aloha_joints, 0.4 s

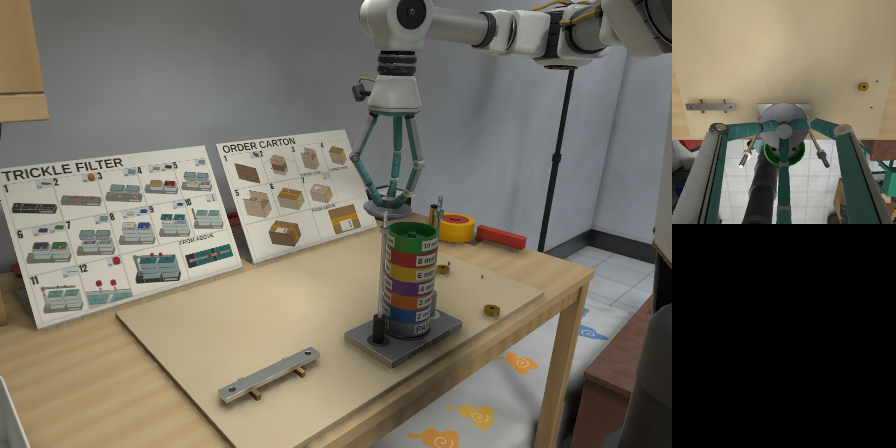R joints 52 80 -51 121 -95 94 9, 362 -337 1066, 1 0 -100, -87 -50 0, 18, tips 0 -15 198, 14 8 199, -13 8 198. Torso joints 484. Base. Camera 204 441 1301, 29 -90 -33, -95 -31 2
[0.910, 1.403, -0.886, 2.118, -1.656, 1.649, 0.150, 0.10, 0.000, -0.015, 0.198, 0.014, 0.008, 0.199, -0.013, 0.008, 0.198, 0.484, 0.000, 0.000, 0.000]

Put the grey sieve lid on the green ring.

[0.871, 1.449, -0.893, 2.274, -1.645, 1.610, 0.271, 0.02, 0.000, 0.001, 0.192, -0.010, -0.006, 0.189, 0.010, -0.005, 0.188, 0.484, 0.000, 0.000, 0.000]
